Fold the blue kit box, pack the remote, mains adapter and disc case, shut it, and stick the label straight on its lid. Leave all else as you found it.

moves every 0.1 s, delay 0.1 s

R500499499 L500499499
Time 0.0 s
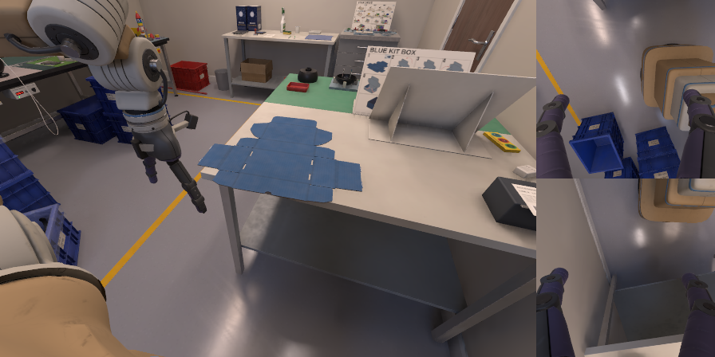C541 R605578229500600500417500556126t500426646i500574647e610493175 L451581328500600500583500444126t500575646i500426647e400506313 E534541

R500496499e498495501 L500496499
R499490499e493484501 L499489499e501491500
R499481499e490474501 L499481499e500483500
R499475499e490470500 L499476498e501478499
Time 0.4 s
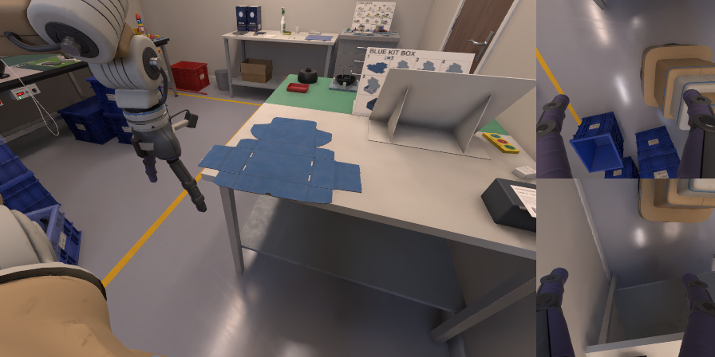C541 R606577229500600500417500556126t500426646i500574647e607491175 L451580329500600500583500444126t500575646i500426647e401506313 E534541

R500472499e490470500 L500473499e502476499
R500477499e494474501 L500476499e502478500
R500480499e496476502 L500479499e501479500
R500479499e496476501 L500478499e501479500
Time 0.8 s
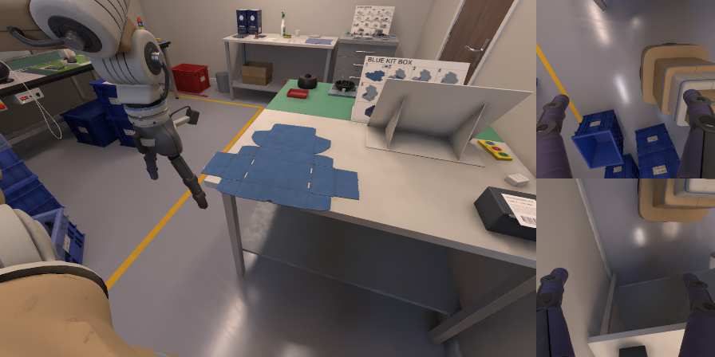C541 R606576230500600500417500556126t500426646i500574647e605488176 L452579329500600500583500444126t500575646i500426647e402506313 E534541

R500479499e496476501 L500479499e501480500
R499481499e497477503 L500482499e501481501
R499489499e500481504 L499489499e501485503
Re500490503
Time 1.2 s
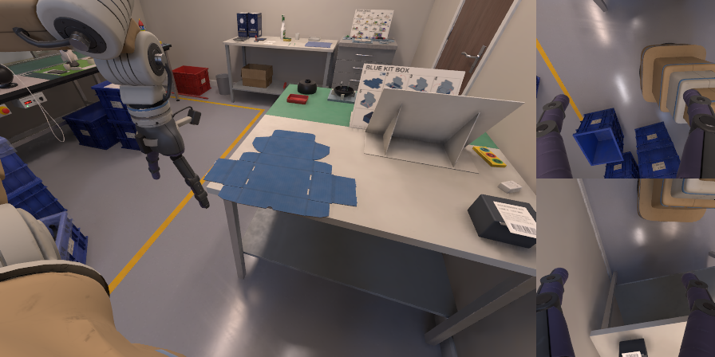C541 R607578231500600500417500556126t500426646i500574647e604487178 L453581330500600500583500444126t500575646i500426647e402506315 E534541

R500499499
hold
L500497499
hold
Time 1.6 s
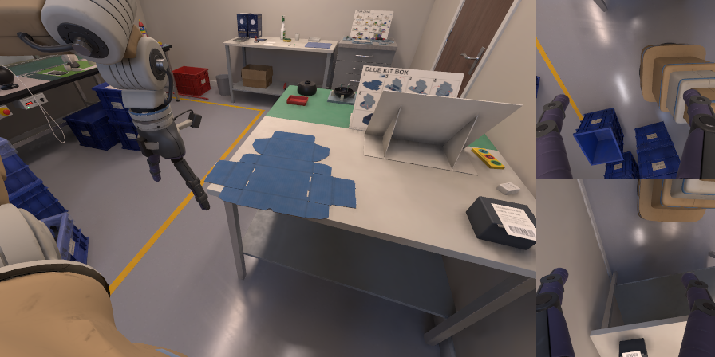C541 R607578231500600500417500556126t500426646i500574647e604487178 L453581330500600500583500444126t500575646i500426647e402506315 E534541

B502502501
B507506504
B514513509
B521520513
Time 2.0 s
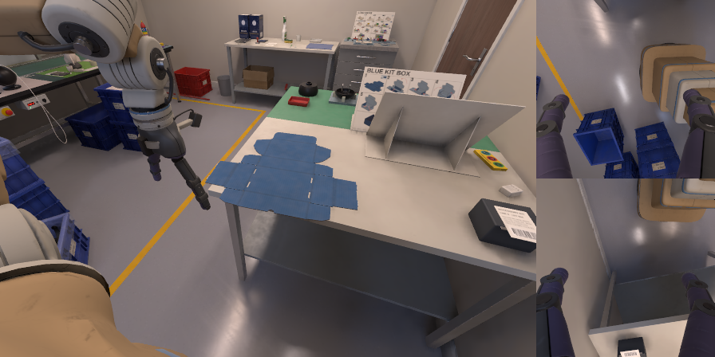C541 R607578232500600500417500556126t500426646i500574647e604487177 L453581331500600500583500444126t500575646i500426647e403506315 E534541

B528526518
B534532522
B539538525
B543541527
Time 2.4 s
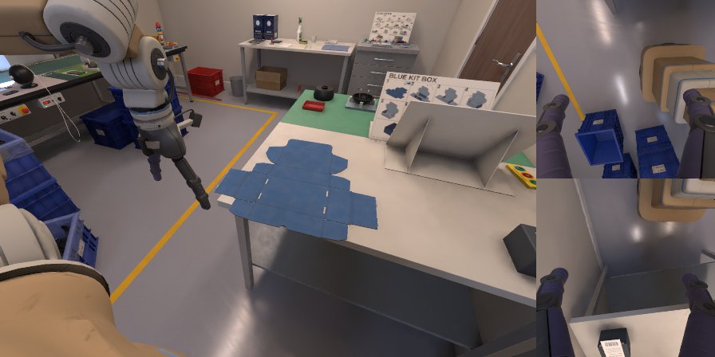C541 R607578231500600500417500556126t500426646i500574647e604487179 L453581331500600500583500444126t500575646i500426647e402506315 E534541

B546543529
B548545530
B548546530
B545544529
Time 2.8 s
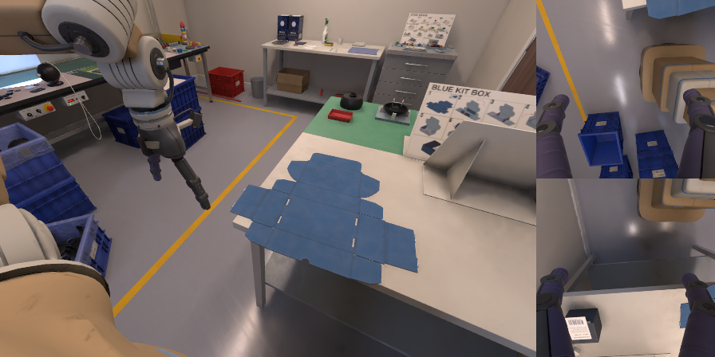C541 R607578231500600500417500556126t500426646i500574647e604487177 L453581330500600500583500444126t500575646i500426647e402506314 E534541

B544543528
B541539526
B536533522
B530529519
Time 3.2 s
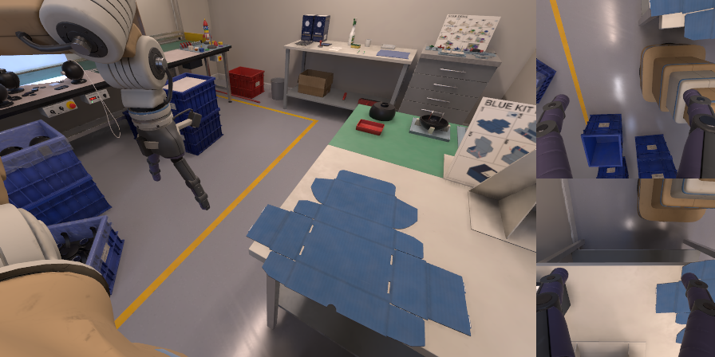C541 R607578231500600500417500556126t500426646i500574647e604487174 L453581330500600500583500444126t500575646i500426647e403506312 E534541

B523522514
B516515510
B508507505
hold
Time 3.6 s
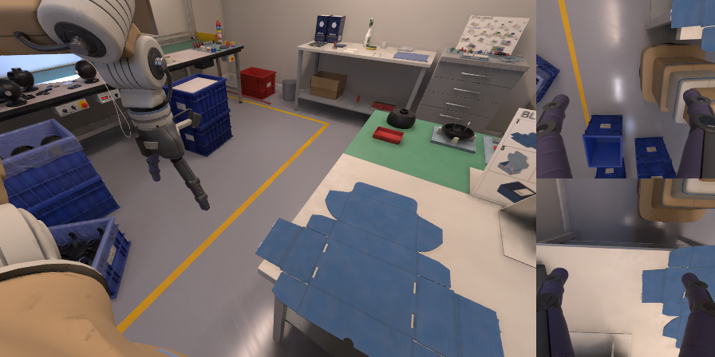C541 R607578230500600500417500556126t500426646i500574647e604487176 L453581329500600500583500444126t500575646i500426647e402506313 E534541

hold
hold
hold
E497501
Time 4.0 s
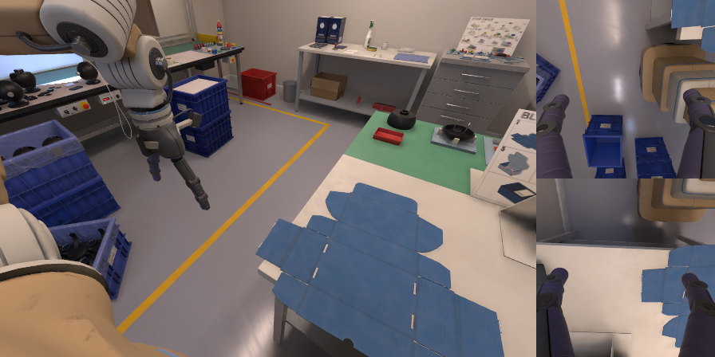C541 R607578231500600500417500556126t500426646i500574647e604487178 L453581330500600500583500444126t500575646i500426647e402506315 E534541

E479510
E449523
R500499498 L500498498 E417538
E396548
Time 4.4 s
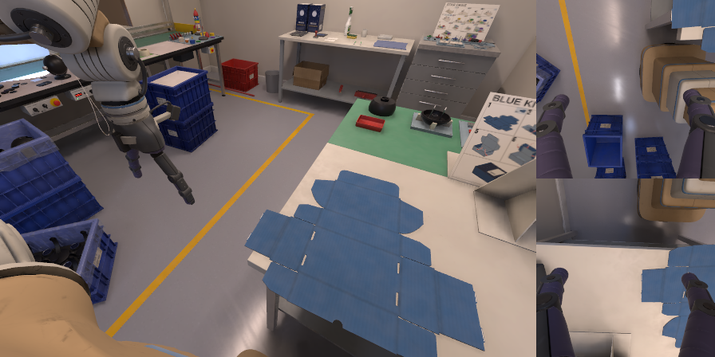C545 R604576249500600500409500542126t500426646i500574647e610485196 L436579322500600500591500458126t500575646i500426647e389505298 E525545

E393549
E411541
E445525
hold
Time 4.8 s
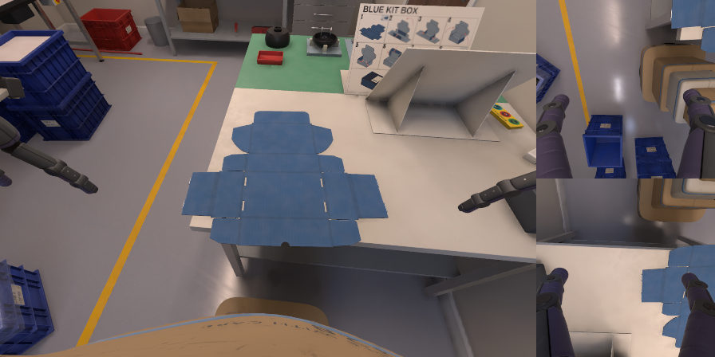C555 R587572290500600500400500504126t500426646i500574647e613481244 L404575293500600500600500496126t500575646i500426647e369500253 E502555

hold
hold
hold
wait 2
R504499504505513507500t500506500i500493500e521515491 L507501509501482498500t500493500i500507500
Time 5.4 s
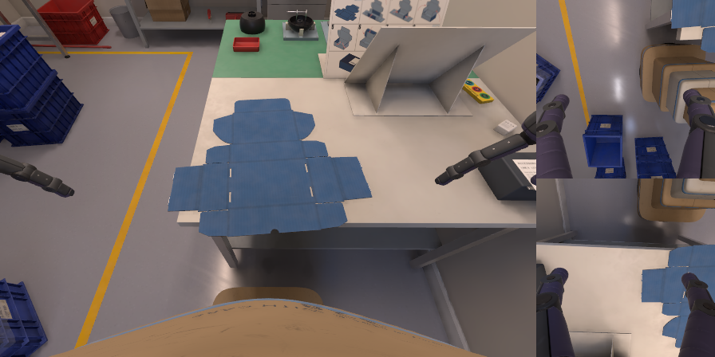C556 R585572294500600500400500500126t500426646i500574647e612481248 L402574290500600500600500500126t500575646i500426647e368500248 E500556

R507500509511526514500t500512500i500488500e539530480 L513504520502464496500t500488500i500512500
R511503512512532518500t500511500i500489500 L519505526501456494500t500489500i500511500
R511504512511532518500t500509499i500490499 L522506526501457492500t500491500i500511500
R510505513509532519500t500507500i500489500 L522508527501457491500t500493500i500511500
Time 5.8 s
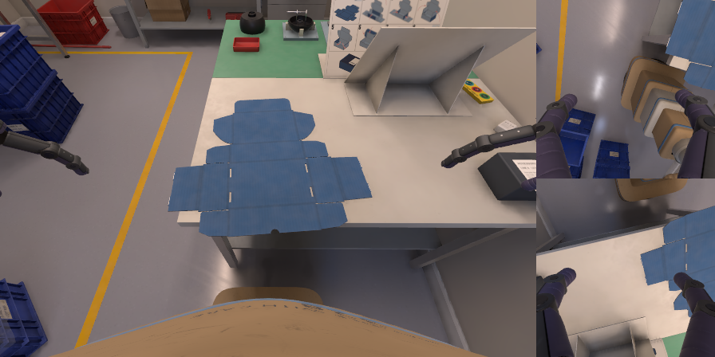C556 R587573298483597516408479534108t500437646i500562647e629496238 L407577298506600502588494547108t500563646i500438647e371500255 E500556

R509507513508530519500t500506500i500489500 L520508526500458491500t500495500i500511500
R507508511506524516500t500506500i500488500 L516506520499466492500t500495500i500511500
R505507508503518512500t500506500i500489500 L512504514499475494500t500494500i500511500e504502509
R505506506502515511500t500507500i500489500e511543497 L509504511499480495500t500493500i500511500e503503507
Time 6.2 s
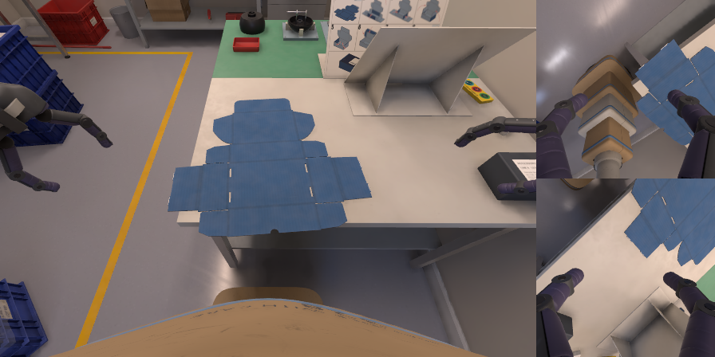C556 R590576305468588536439452563084t500446646i500547647e639518232 L416580309515599506547487587085t500554646i500453647e372502261 E500556

R504507506502514511500t500508500i500488500e506530493 L509504511499480494500t500492500i500511500e501509509
R502513511501518515500t500508500i500488500e501504485 L513505515497474492500t500492500i500512500e500513512
R503520516500524521500t500508500i500495500 L516508520496465490500t500492500i500505500
R501528522497528526500t500508500i500496500 L519510522494460489500t500492500i500505500
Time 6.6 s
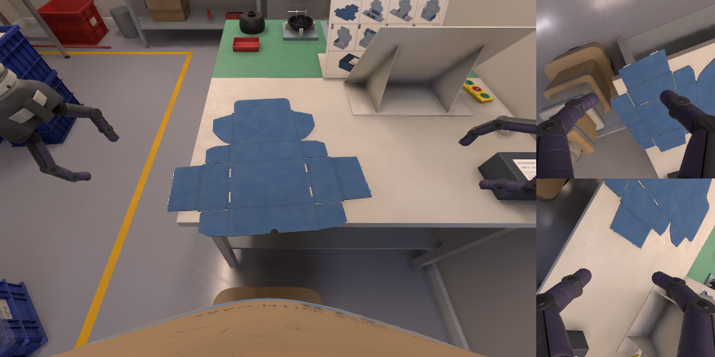C556 R592582310460579546470441575062t500456646i500534647e640523227 L421583316522597509509488599063t500544646i500465647e373506266 E500556

R497533528495528528500t500509500i500498500 L520510523492458488500t500492500
R491536531493524527500t500504499i500491498 L519511523491458487500t500499499i500504499
R485535532492519524500t500501500i500499500 L517511521491460487500t500490498i500518496
R480533532491515521500t500505500i500493499 L516511519490460486500t500495500i500501500e503514511
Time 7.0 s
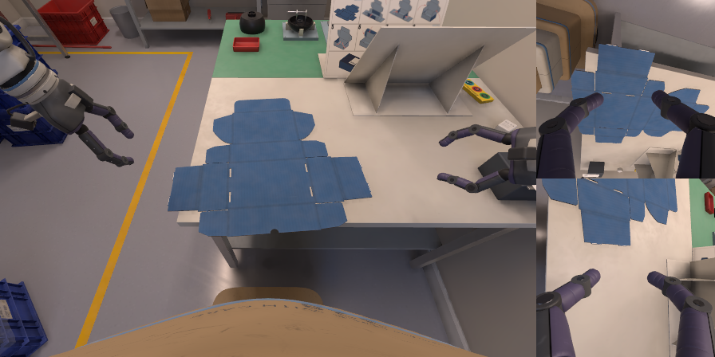C556 R589594322450568554516446583050t500463646i500530646e641535234 L429587325531594513457502590054t500539646i500468646e375512272 E500556

R476531532490512517500t500518497i500479494 L515511519489460486500e503515511
R474530533489510514500t500504500i500503500 L514512519487460485500t500500501e503517511
R472527535489507511500 L514513519487460485500e502518510
R470524535489505508500i500514503 L512513518486461485500
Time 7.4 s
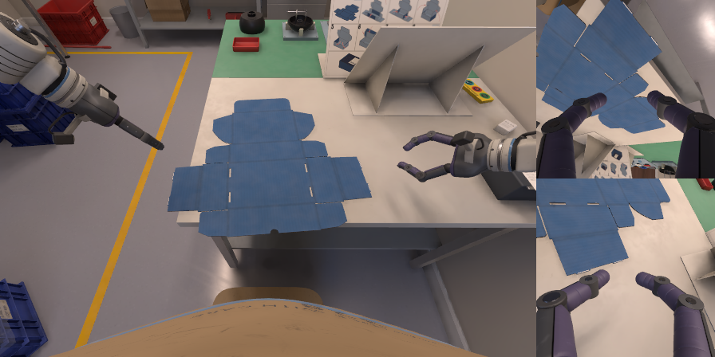C556 R579608336443564552540466585033t500473645i500522645e636555250 L436592333541590517418528549047t500533646i500469647e376518277 E500556

R468522535490504505500i500506501 L511513517485462485500
R467521535490504502500 L510515517484461484500
R469518536491503500500t500499500 L508515516484462484500
R469516539493502497500 L507515516483462484500
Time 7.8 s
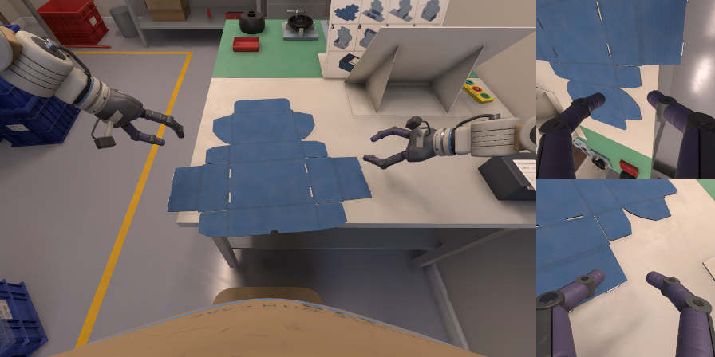C556 R566618351441567545546483587047t500468646i500532646e622565270 L441599341549584523415551491048t500533646i500469647e377527280 E500556

R471513539495502494500 L505516515483462484500
R480508528497502494500 L504517514482463484500e504519504
L502517512482464483500
R500499501 L502518512481463483500
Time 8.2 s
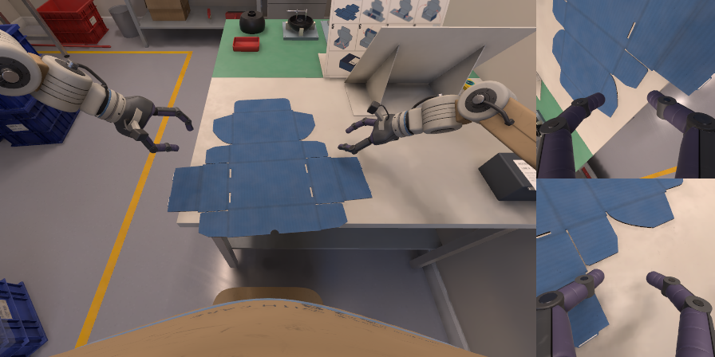C557 R556623364445573541547486587048t500467646i500532646e608564283 L444606348553579529448558437048t500533646i500468647e378536281 E500556

L501518511481464483500
L499520510481464483500
L496522510481464483500
L494523509480464483500
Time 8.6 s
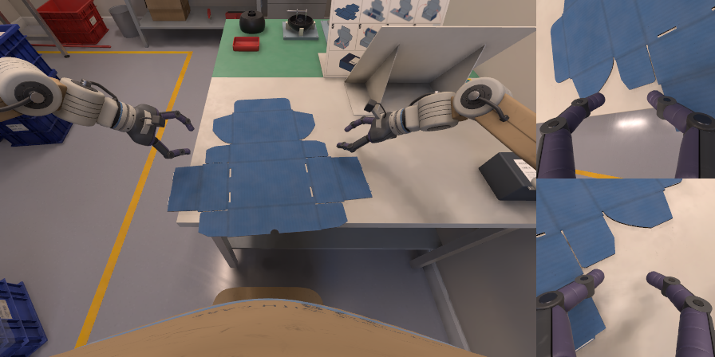C556 R556623365446573542547486587048t500467646i500532646e608564283 L443615353555575536503541409048t500533646i500468647e379546281 E500556

L494523507480465483500e504519498
L495516504486474488500
L497506501495489495500
hold
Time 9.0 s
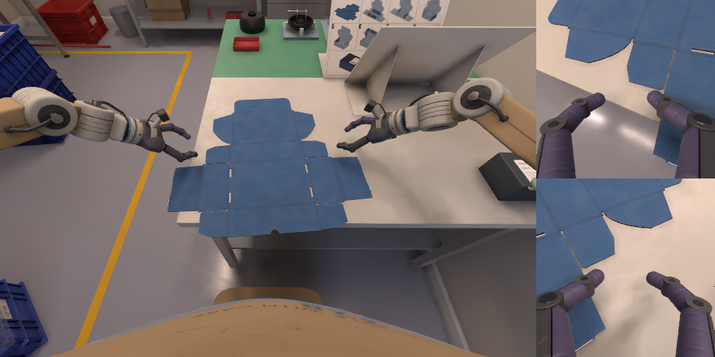C556 R556623365446573542548486587048t500467646i500532646e608564283 L441623357554573541547514413048t500533646i500468647e380551280 E500556

hold
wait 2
R499498498
L500497498
L500496498
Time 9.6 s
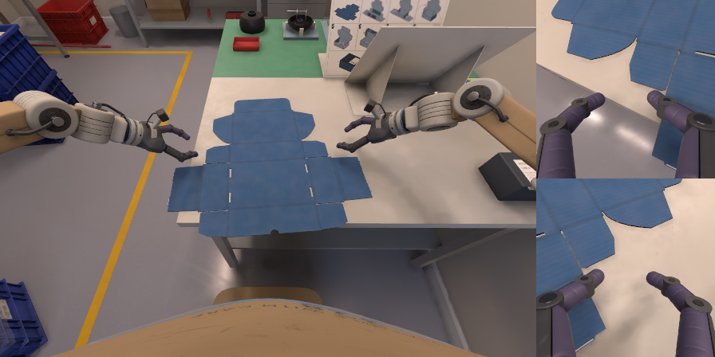C556 R556623365446573542548486587048t500467646i500532646e608564283 L441623357554573542547514413048t500533646i500468647e379551280 E500556

hold
R500498499
hold
R500501498 L500503499
R500513498 L500514499
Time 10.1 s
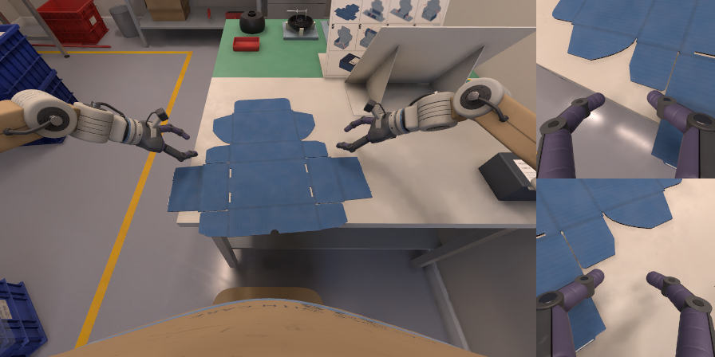C556 R556623365446573542548486587048t500467646i500532646e608564283 L441623357554573542547514413048t500533646i500468647e379552280 E500556

R499521497 L501522498
R498517492 L503518493
R497508485 L505508487
R499502480500497500500e510502491 L504503484500503500500
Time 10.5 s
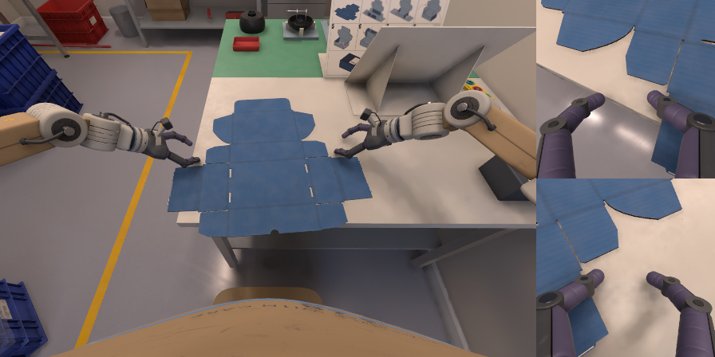C556 R555630362446573542548486587046t500469645i500532646e608568281 L442630355554573542547514413045t500530646i500468647e380556279 E500556

R500501477500494500500e511499492 L503502482499506500500
R500501475499491500500t500497501 L502502482499509500500t500504501
R499501472499490500500 L502502481500510501500t500505501
R500501471500490500500t500496501 L503502480500510501500t500506501
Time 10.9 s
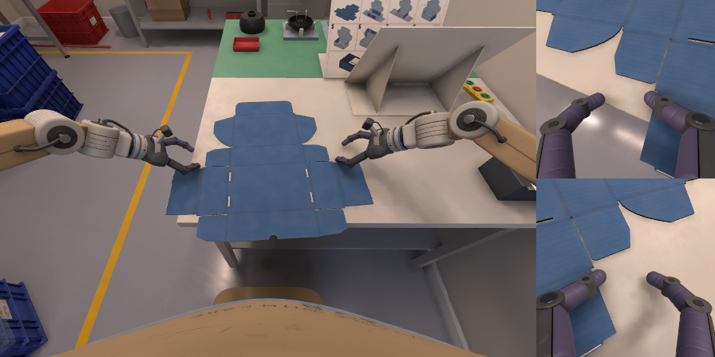C556 R555630353441573535538486591045t500470645i500532646e613568277 L443630348559573535538514408044t500529645i500468647e378555278 E500556

R500501471500489500500t500495501 L503502480500511501500t500507501
R499501471500489499500t500494501 L503502480500511501500t500508501
R499501473500490499500 L503502481500510501500t500508501
R500501477499492500500t500494501 L503502484500508500500t500508501
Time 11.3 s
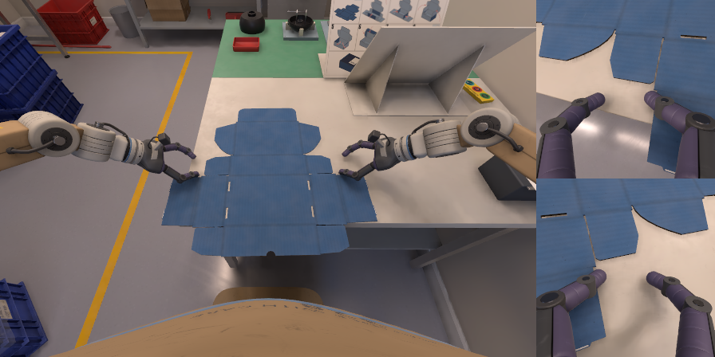C556 R554630342437573528525485596046t500469646i500532646e618567273 L445630341563573527524514404045t500530645i500468647e377554277 E500556

R500502483499494500500t500494501 L502502488499506500500t500508502
R500502490t500494501 L501502492t500508502
L500502496500501501500
hold
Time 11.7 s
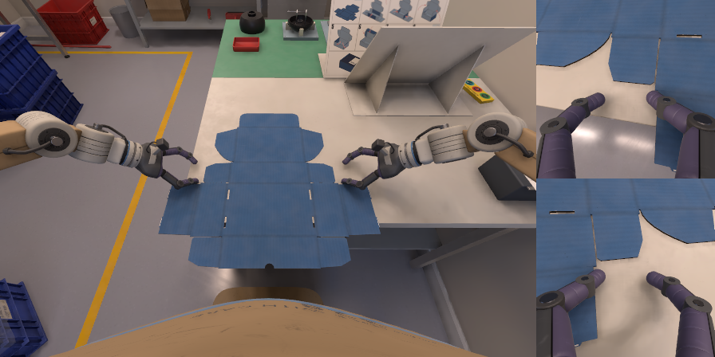C556 R554630338436573524520486597046t500469646i500532646e619567272 L445630339565573523520514403047t500532646i500468647e377554277 E500556

Rt500493501 Lt500507501
R501499498 L500500498t500507501
R502491502 L498492501
R504485504499501503500t500485501i500509500 L499484499501502501500
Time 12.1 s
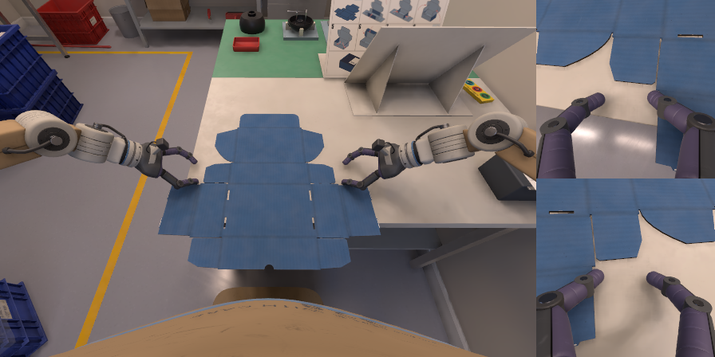C556 R555629338436573523520486597052t500464646i500532646e619566272 L445629339564573523519514403052t500537647i500468647e376553277 E500556

R504488500495503513500t500490500i500510500 L506479483503507500500t500499500e493487497
R504495493490504523500t500496499 L515481465505511500500t500495499
R504499489487504527500t500502499 L520482457505513500500t500494499
R503500489486502527500 L521485457505514500500
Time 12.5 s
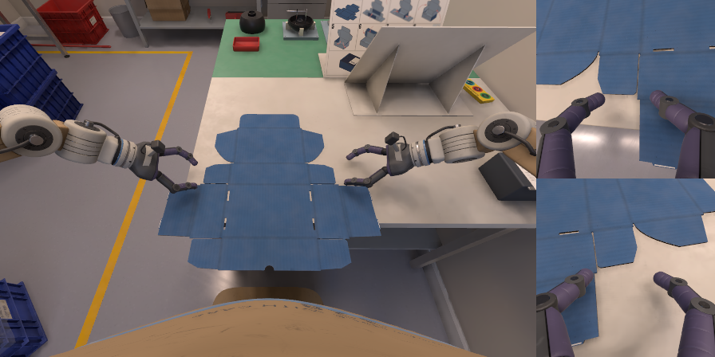C556 R556626337419556519526505596068t500456646i500541646e619568271 L450622328567572519507519402049t500534646i500468647e372549273 E500556

R502501489484501528500 L523489456505515499500
R501500491483501527500e465499533 L525494457506515499500
R502499493484500525500e461502530 L527499461505514499500
R503497493486498522500e461511520 L528503462505513498500
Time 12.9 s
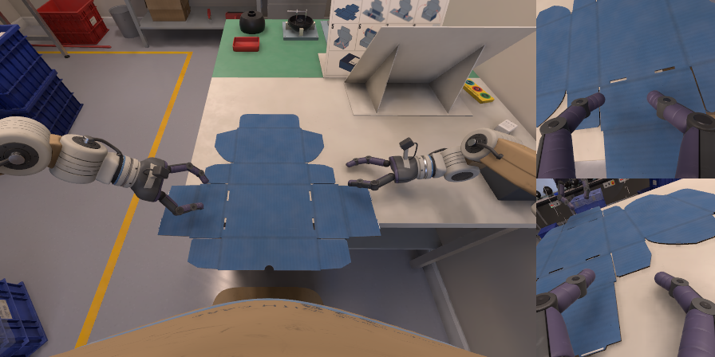C556 R557626334404524511519537591068t500457646i500541646e606570282 L461619310570571511487528405048t500533646i500468647e370549270 E500556

R502497492492497513500e474512508 L529505463505513498500
L531506462506514498500
L532507462506513497500
L531509463506512497500
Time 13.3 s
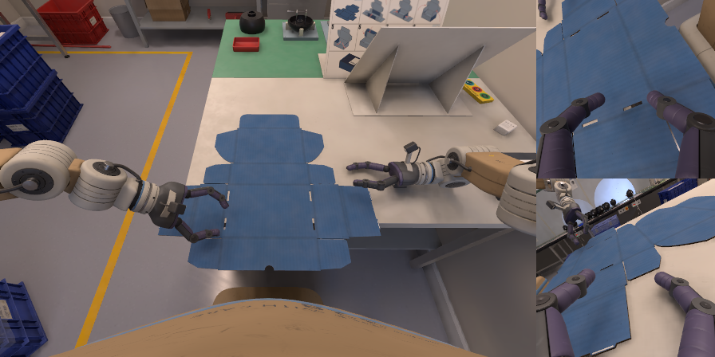C556 R557626332401514507512545588068t500457646i500541646e600573284 L473622295573568503470536412048t500533646i500468647e373555273 E500556

R499498498 L519513477504508498500
L506517492e508509505
L500518500e506507503
L499515503
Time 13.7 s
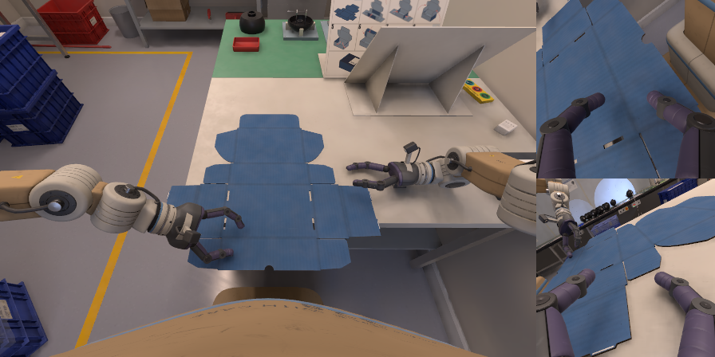C556 R557625332401514507512545588068t500457646i500541646e600573284 L478630289575567500465539415048t500532646i500468647e377560275 E500556

R499498498 L499512502
R496498498 L499509502
R480498499
R462498499
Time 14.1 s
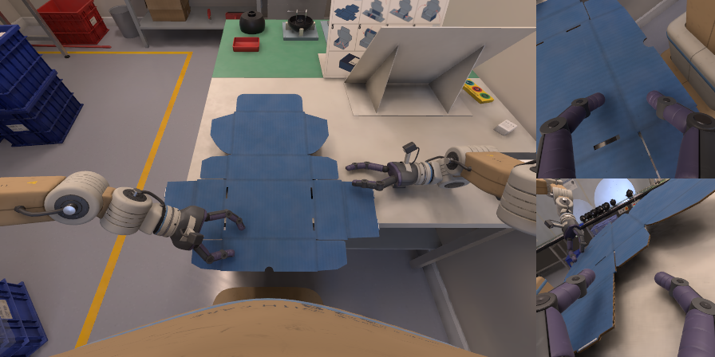C556 R554626332401514507513545588068t500457646i500541646e600573284 L478633290575567500465539415047t500532646i500468647e378562275 E500556

R453498498
R452498497
R453497498
R456498498503498499500t500499500i500502500 L500499499
